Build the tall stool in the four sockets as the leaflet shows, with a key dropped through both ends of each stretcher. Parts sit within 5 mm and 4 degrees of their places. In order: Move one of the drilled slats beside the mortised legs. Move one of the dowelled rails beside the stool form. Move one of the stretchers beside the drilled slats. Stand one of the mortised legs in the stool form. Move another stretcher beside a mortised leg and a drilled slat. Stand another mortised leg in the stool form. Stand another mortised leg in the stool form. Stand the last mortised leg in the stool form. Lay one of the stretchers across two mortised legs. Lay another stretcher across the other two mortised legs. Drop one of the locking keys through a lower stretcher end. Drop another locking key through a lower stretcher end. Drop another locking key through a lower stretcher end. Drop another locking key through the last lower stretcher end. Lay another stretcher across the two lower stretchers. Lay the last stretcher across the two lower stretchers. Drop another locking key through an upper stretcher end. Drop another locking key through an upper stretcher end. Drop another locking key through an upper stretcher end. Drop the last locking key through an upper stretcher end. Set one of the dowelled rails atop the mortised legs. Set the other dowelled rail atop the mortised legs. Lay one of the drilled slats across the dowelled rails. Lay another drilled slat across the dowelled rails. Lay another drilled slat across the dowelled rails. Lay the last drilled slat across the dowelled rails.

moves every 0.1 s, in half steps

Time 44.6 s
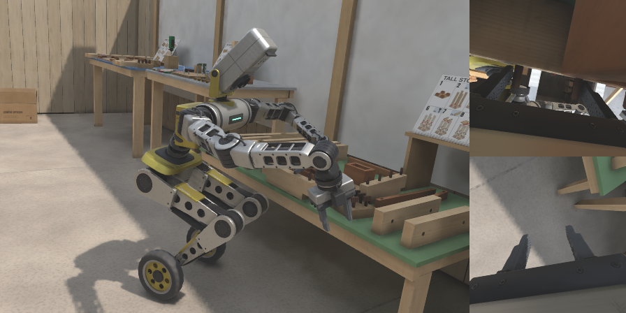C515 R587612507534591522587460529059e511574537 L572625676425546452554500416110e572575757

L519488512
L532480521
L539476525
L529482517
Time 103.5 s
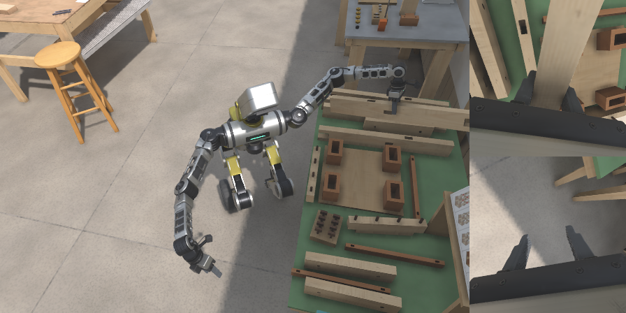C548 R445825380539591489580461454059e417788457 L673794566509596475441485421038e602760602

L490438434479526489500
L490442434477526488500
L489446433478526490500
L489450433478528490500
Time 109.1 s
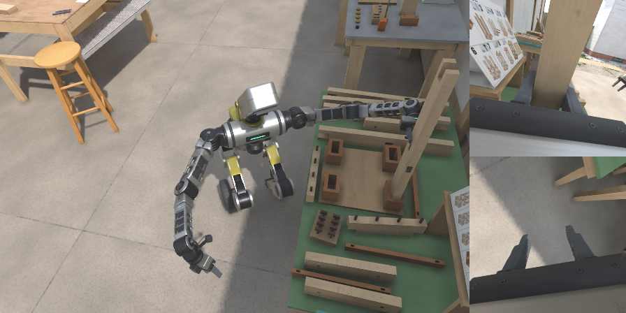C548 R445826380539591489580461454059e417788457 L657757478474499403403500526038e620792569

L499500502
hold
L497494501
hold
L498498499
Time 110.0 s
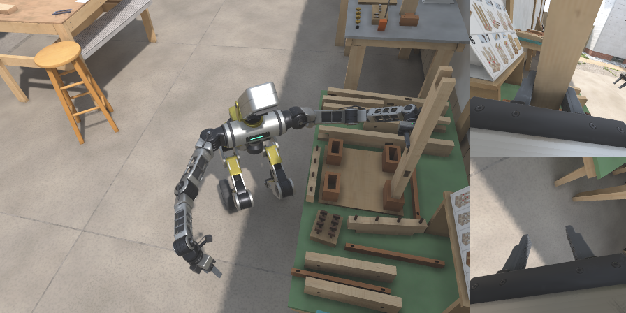C548 R445826380539591489580461454059e417788457 L657765478474499403403500526038e619799568

L498540499
L498538499
L497526501
L497518501
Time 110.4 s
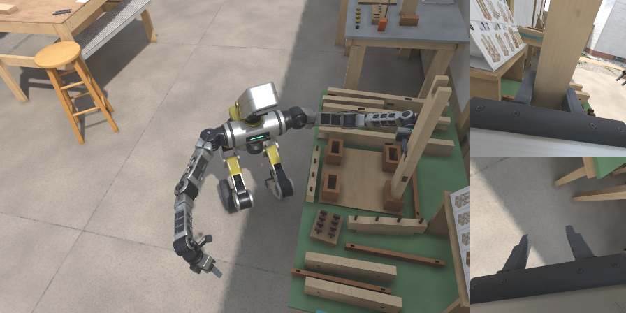C548 R445826380539591489580461454059e417788457 L657774478475499403403500525038e618805568

L497510501
L498506499
hold
L500498500
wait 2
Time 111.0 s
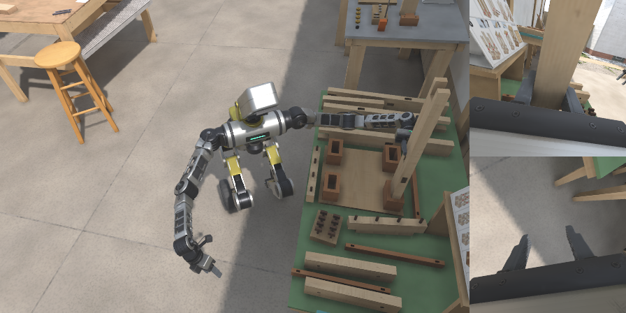C548 R445826380539591489580460454059e417788457 L657775478474499403403500526038e617807568

L498500499500500500514
hold
hold
hold
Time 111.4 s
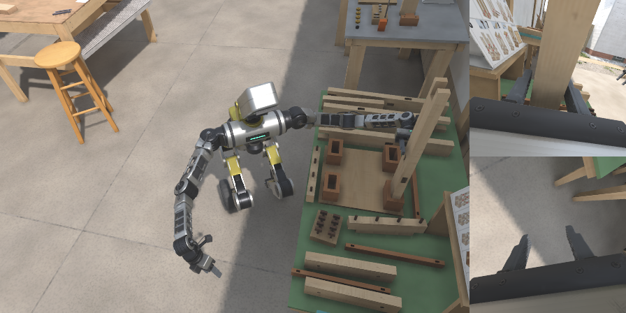C548 R445826380539591489580460454059e417788457 L657775478474499403403500526052e617807568

L501504503
L503502511
L506502523
L510502537
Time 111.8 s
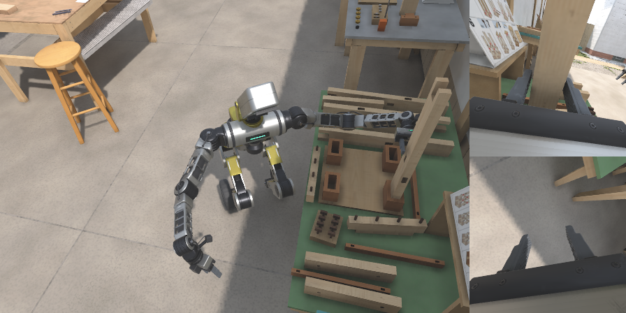C548 R445826380539591489580460454059e417788457 L658775481475499403403500525052e617808568

L513502548
L515500553
L514500551
L509500530
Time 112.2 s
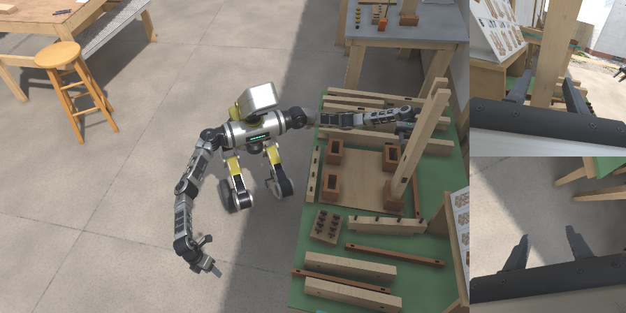C548 R445826380539591489580460454059e417788457 L660776491475499403403500525052e616809571

hold
L500500500
hold
hold
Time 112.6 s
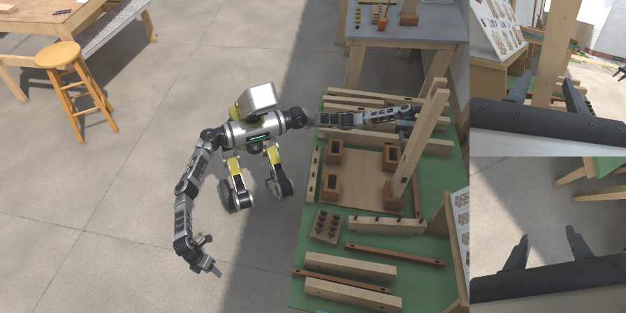C548 R445826380539591489580460454059e417788457 L661776493474499403403500526052e616809571

hold
L503516504508504502500e502488508
L507534508516506504500e506478510
L510552515523508503500
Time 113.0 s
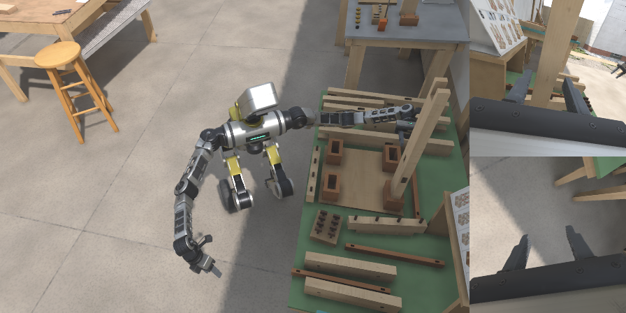C548 R445826380539591489580460454059e417788457 L662779493472504404404497528052e616807572

L512562516529510502500
L512570516533510497500
L513572514532510495486
L513572514532508492500
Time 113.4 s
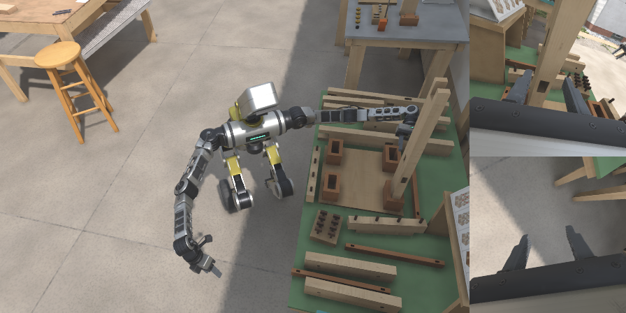C548 R445826380539591489580460454059e417788457 L664794497465525410406491533044e618800572

L513568514532508487500
L514568512531506485500
L515568510532504483500e506464497
L515566510530502482500e504470502
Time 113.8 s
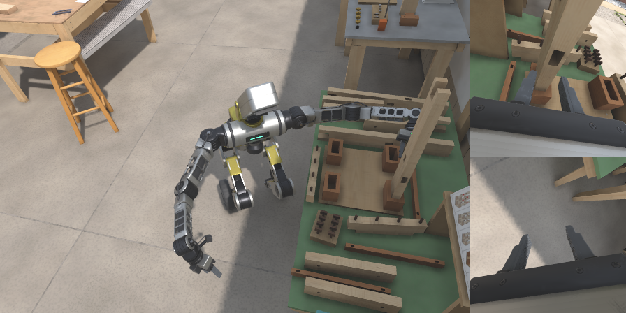C548 R445826380539591489580460454059e417788457 L667809499465549420407492536038e620792571

L515562510529502479500
L516560509529502479500
L517554507527500478500
L518550505526500477500
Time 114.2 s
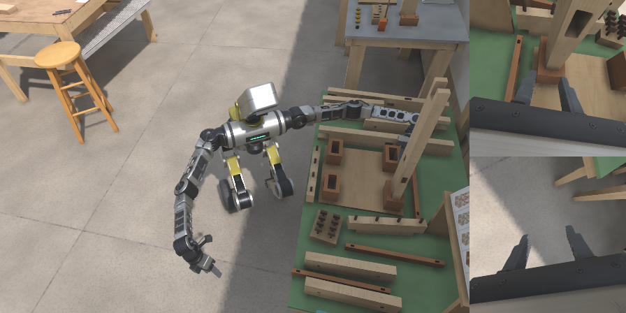C548 R445826380539591489580460454059e417788457 L670820501472567431407498536038e620789571

L516550504527498476500
L520544501527496476500
L520544501526494477500
L522540498526494477500
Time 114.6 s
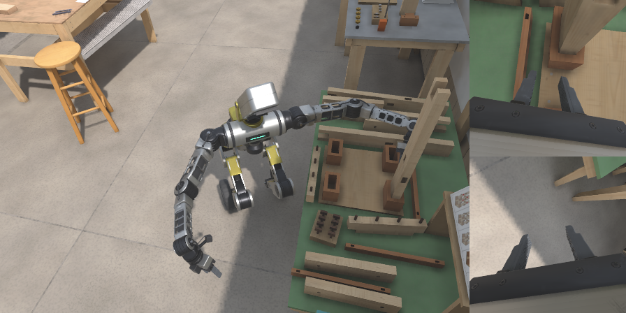C548 R445826380539591489580460454059e417788457 L674832502488584447406508534038e621787571

L522538496526492477500
L522534493526492477500
L522530493526490477500
L524528490525488479500
